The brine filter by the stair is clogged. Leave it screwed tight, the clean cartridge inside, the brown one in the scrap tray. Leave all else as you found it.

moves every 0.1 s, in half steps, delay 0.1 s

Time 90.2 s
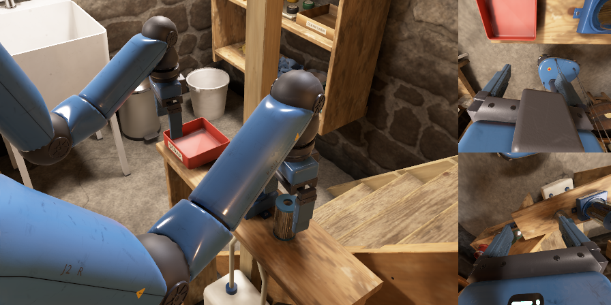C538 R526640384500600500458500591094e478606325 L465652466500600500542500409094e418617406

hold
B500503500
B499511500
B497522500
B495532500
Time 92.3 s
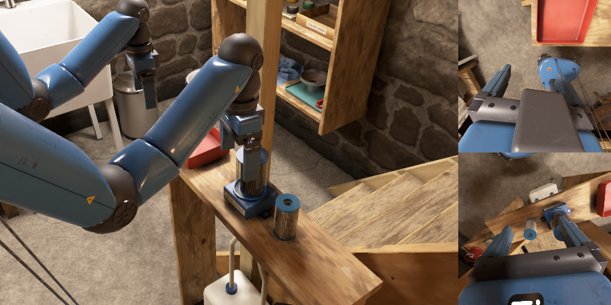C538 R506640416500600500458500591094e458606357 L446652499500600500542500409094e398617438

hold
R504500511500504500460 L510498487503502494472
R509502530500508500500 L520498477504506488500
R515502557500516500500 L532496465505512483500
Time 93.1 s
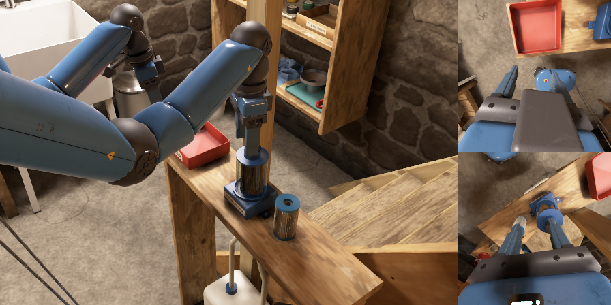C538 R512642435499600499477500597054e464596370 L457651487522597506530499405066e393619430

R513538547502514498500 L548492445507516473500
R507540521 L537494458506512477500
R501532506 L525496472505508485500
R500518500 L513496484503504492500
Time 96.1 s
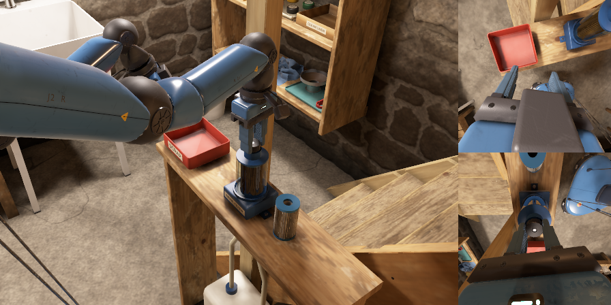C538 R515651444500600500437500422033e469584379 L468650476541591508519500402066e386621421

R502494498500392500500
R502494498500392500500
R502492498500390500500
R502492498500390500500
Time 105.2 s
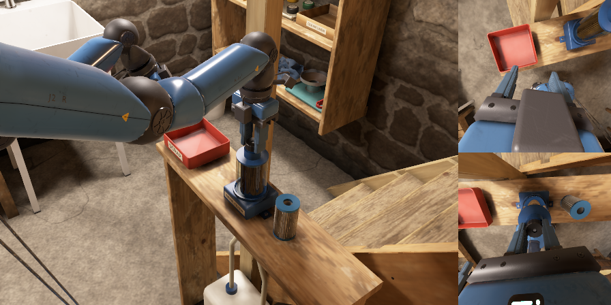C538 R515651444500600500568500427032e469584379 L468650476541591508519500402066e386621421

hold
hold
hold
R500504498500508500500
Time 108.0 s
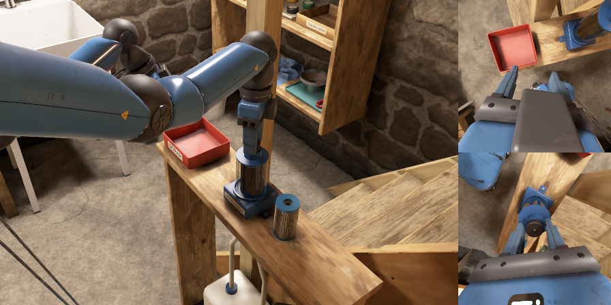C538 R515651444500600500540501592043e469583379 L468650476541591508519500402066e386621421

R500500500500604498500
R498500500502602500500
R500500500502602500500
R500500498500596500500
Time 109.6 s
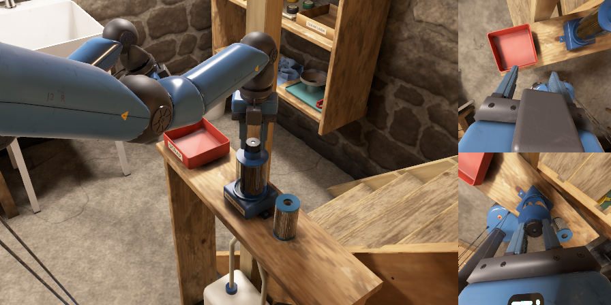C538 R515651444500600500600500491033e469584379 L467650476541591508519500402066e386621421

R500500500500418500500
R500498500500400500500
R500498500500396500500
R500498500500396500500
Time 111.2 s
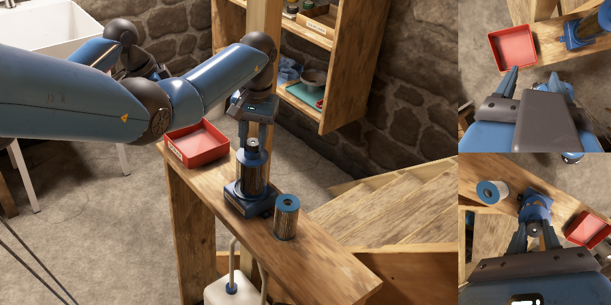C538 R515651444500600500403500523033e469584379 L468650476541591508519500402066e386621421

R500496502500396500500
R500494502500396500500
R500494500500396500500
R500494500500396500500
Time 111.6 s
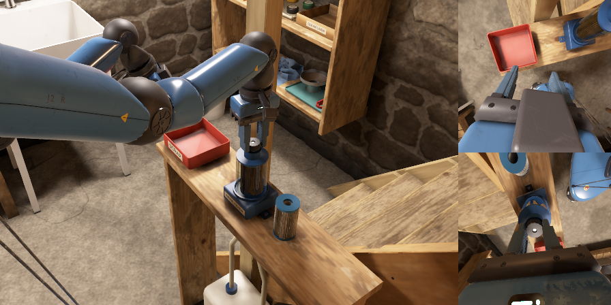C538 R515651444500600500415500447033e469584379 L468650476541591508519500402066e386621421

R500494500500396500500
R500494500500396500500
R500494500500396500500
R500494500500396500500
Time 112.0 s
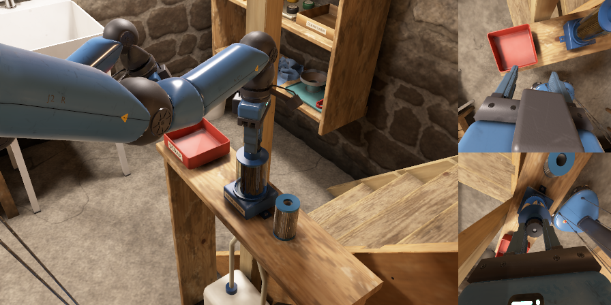C538 R516651444500600500479500402033e469584379 L468650476541591508519500402066e386621421

R500494500500398500500
R500492500500396500500
R500492500500402500500
R500492500500440500500
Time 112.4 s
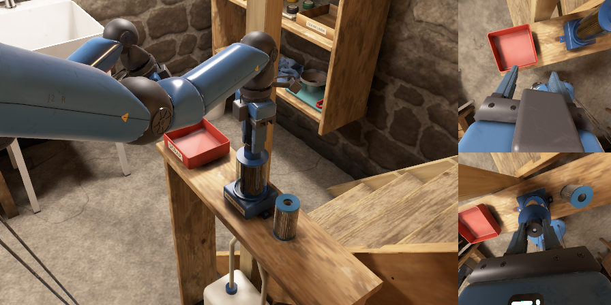C538 R515651444500600500554500416033e469584379 L468650476541591508519500402066e386621421

R500492500500480500500
hold
hold
R500492500500500500510
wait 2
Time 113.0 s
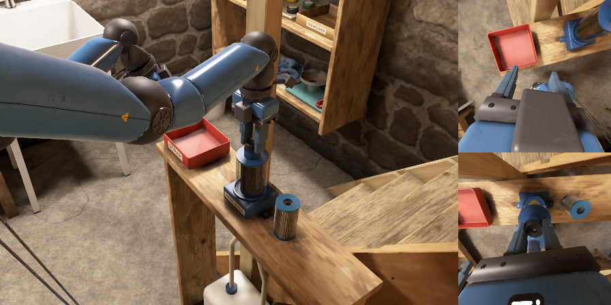C538 R515651444500600500568500426033e469584379 L468650476541591508519500402066e386621421

hold
hold
hold
R498504498498524500500
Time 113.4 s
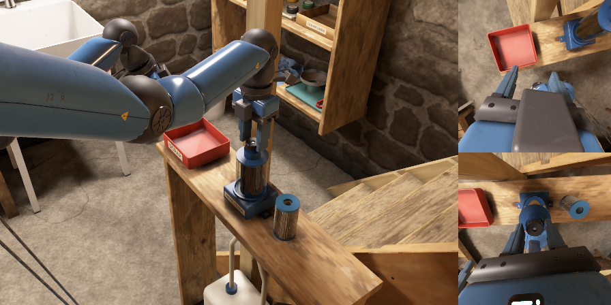C538 R516649444500600500568501426043e469584379 L467650476541591508519500402066e386621421

R498502500500566500500
R498500500500594500500
R498500498500602500500
R500500500500604500500
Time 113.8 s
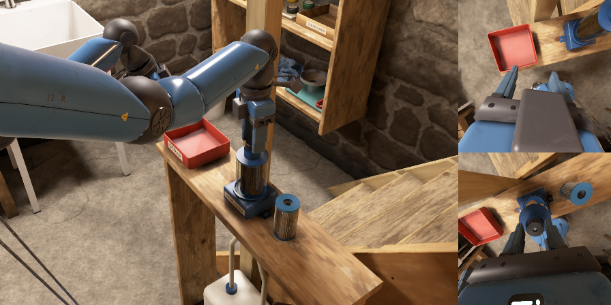C538 R515650444500600500531500405043e469584379 L468650476541591508519500402066e386621421

R500500500500604500500
R500500500500604500500
R500500500500604500500
R500500500500604500500
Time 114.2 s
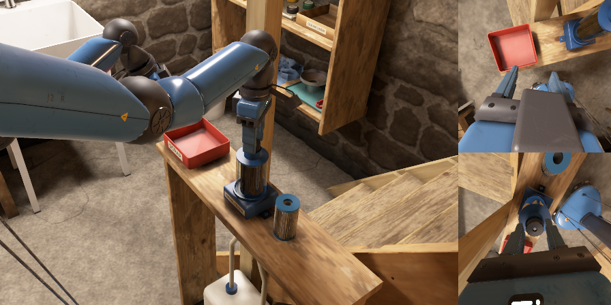C538 R515650444500600500454500411043e469584379 L468650476541591508519500402066e386621421

R500498500500602500500
R498500500500604500500
R498500500500604500500
R500500498500604500500
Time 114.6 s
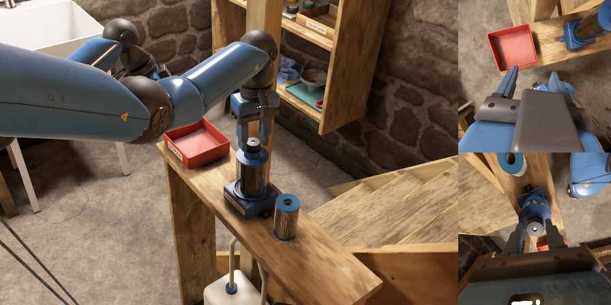C538 R515650444500600500405500470043e469584379 L468650476541591508519500402066e386621421

R500498500500604500500
R500500500500604500500
R500500500500604500500
R500500500500604500500
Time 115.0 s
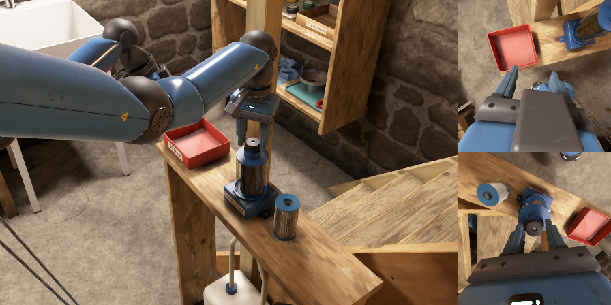C538 R515650444500600500412500547043e469584379 L468650476541591508519500402066e386621421

R500500500500602500500
R500500500500604500500
R498500500500604500500
R498500498500604500500
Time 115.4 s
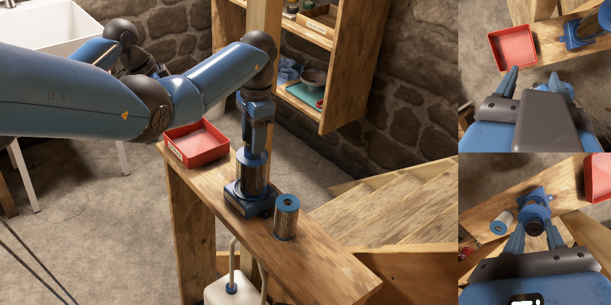C538 R516650444500600500472500596043e469584379 L468650476541591508519500402066e386621421

R500500498500604500500
R500500500500604500500
R500500500500604500500
R500500500500602500500
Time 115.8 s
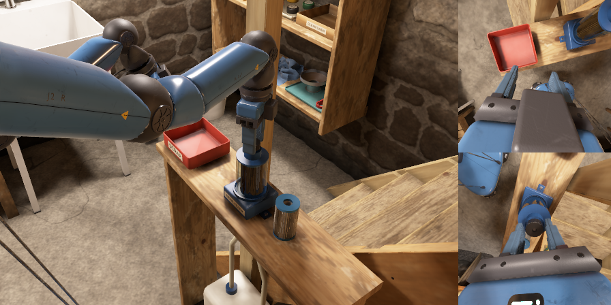C538 R515650444500600500549500587043e469583379 L468650476541591508519500402066e386621421

R500500500500602498500
R500500500500604498500
R498500500500604500500
R500498500500580500500
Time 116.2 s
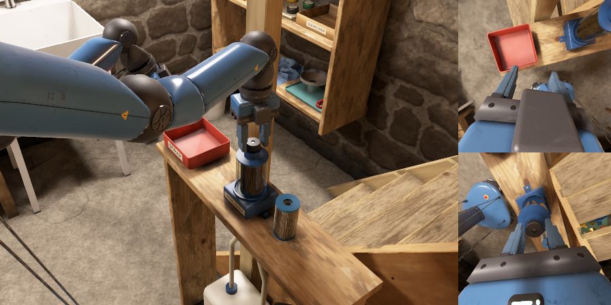C538 R516651444500600500596500527043e469584379 L468650476541591508519500402066e386621421

R500500500500538500500
hold
hold
hold
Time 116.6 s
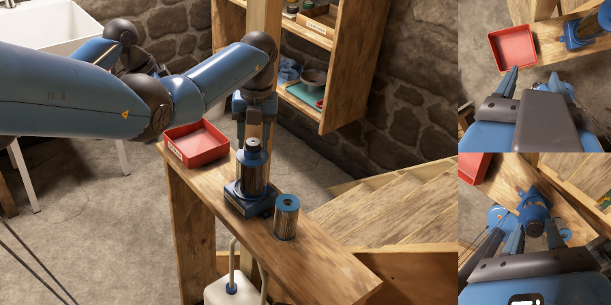C538 R515651444500600500600500491043e470583379 L468650476541591508519500402066e386621421

R500498500500500500460
R500498500500500500460
R500498498500500500460
R498500498
R498500500500500500464
hold
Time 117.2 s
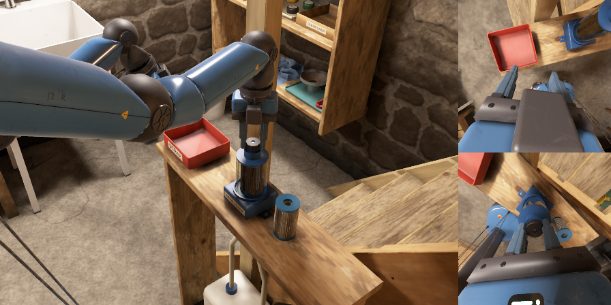C538 R515651444500600500600500491033e469583379 L467650476541591508519500402066e386621421

R500500500500476500500
R500500500500434500500
R500500500500406500500
R500500500502398500500
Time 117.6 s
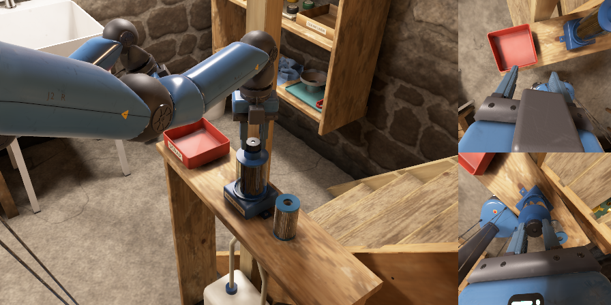C538 R515651444500600500599500514032e469583379 L467650476541591508519500402066e386621421

R500500500502396500500
R500498500500396500500
R500498500500396500500
R502498500500396500500
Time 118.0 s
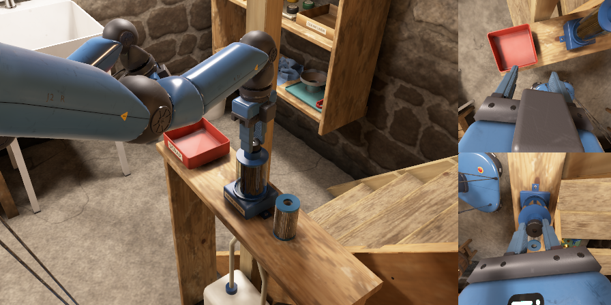C538 R515650444500600500560500580032e469584379 L467650476541591508519500402066e386621421

R502498500500396500500
R502498500500396500500
R502498500500396500500
R502498500500396500500
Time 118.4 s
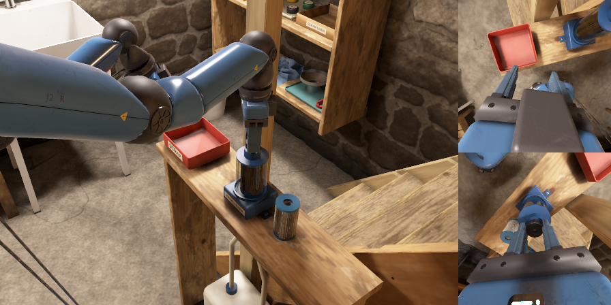C538 R515650444500600500485500599032e469584379 L467650476541591508519500402066e386621421

R502498500500396500500
R502496502500396500500
R502496502500396500500
R502496502500396500500
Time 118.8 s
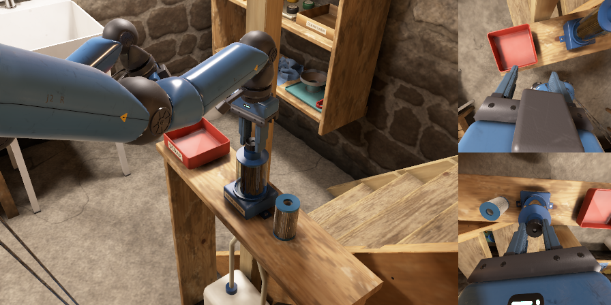C538 R515650444500600500419500559032e469584379 L467650476541591508519500402066e386621421

R500496502500398500500
R500496502500396500500
R500496502500396500500
R500496502500396500500
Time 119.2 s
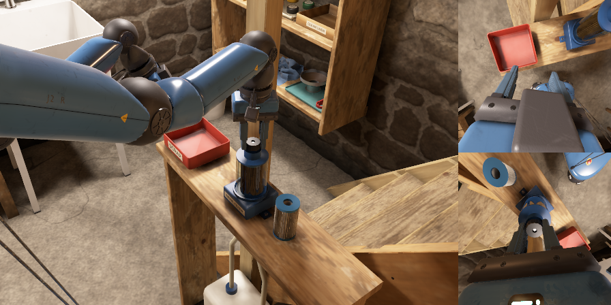C538 R515650444500600500401500484032e469584379 L468650476541591508519500402066e386621421

R500496502500396500500
R500494502500396500500
R500494502500396500500
R500494502500396500500
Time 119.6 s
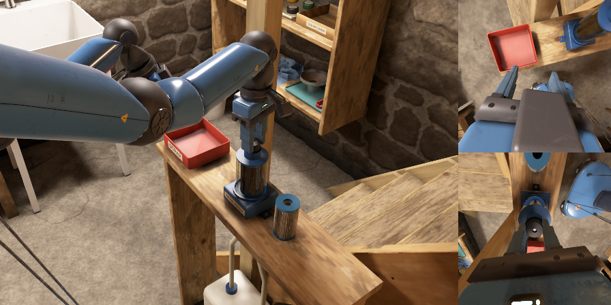C538 R516650444500600500442500418032e469584379 L468650476541591508519500402066e386621421

R500494502500396500500
R498494502500396500500
R498494500500396500500
R498494500498396500500
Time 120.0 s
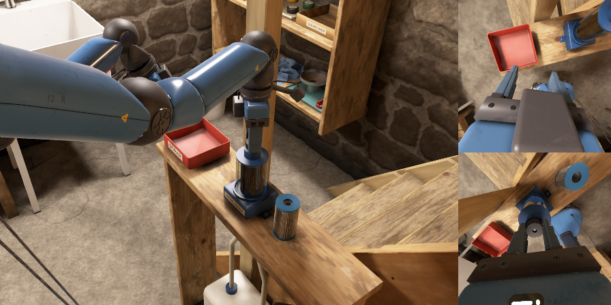C538 R516650444500600500518500402032e469584379 L468650476541591508519500402066e386621421

R498494500498420500500
R498494500500462500500
hold
hold
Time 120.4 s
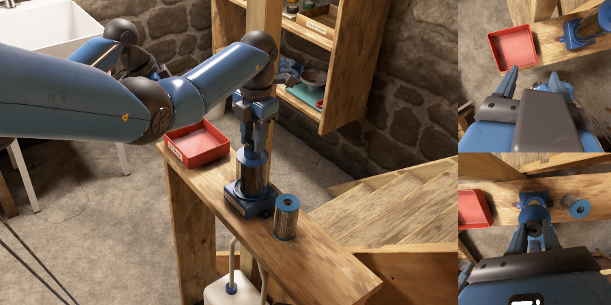C538 R516650444500600500567500426032e469584379 L468650476541591508519500402066e386621421

R500494500500500500511
hold
hold
hold
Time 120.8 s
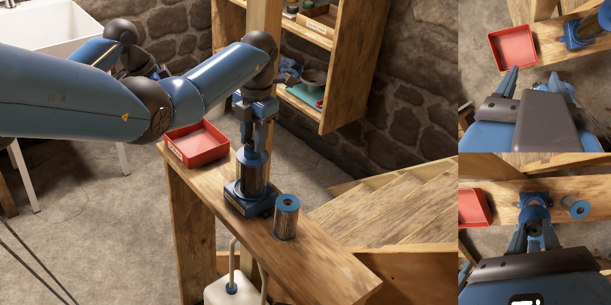C538 R516650444500600500568501426032e469584379 L468650476541591508519500402066e386621421

hold
hold
R498502498498508500500
R498502498500544500500
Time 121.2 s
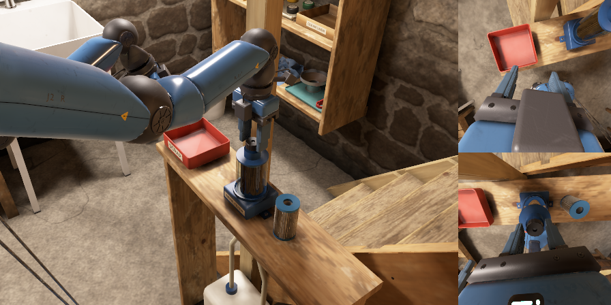C538 R516649444500600500567500426043e469584379 L467650476541591508519500402066e386621421

R498500500500582500500
R498500500500600500500
R500500500500604500500
R500500500500604500500
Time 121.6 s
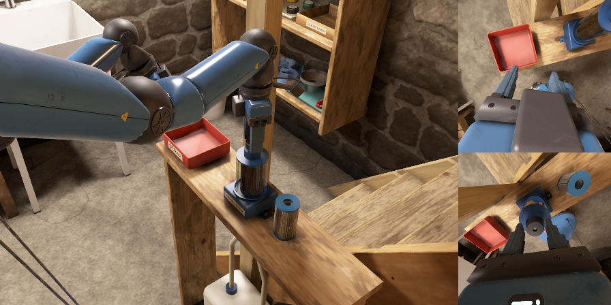C538 R515650444500600500512500401043e469584379 L468650476541591508519500402066e386621421

R500500500500602500500
R500500500500602500500
R500500498500604500500
R500500500500604500500
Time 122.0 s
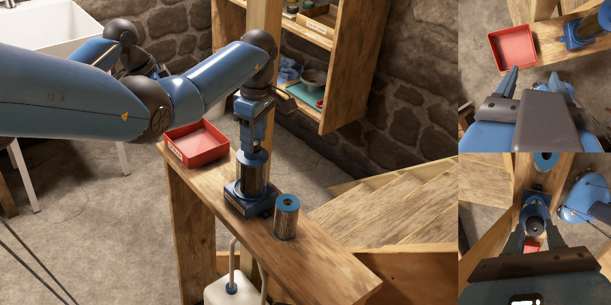C538 R516650444500600500438500422043e469584379 L468650476541591508519500402066e386621421

R498500500500604500500
R498498500500604500500
R500500498500604500500
R500500500500604500500
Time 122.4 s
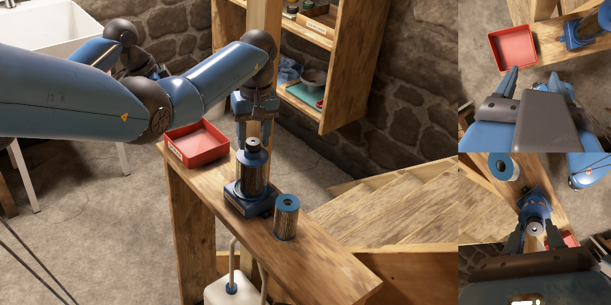C538 R515650444500600500401500489043e469584379 L468650476541591508519500402066e386621421

R500500500500604500500
R500500500500604500500
R500500500500604500500
R500500500500604500500
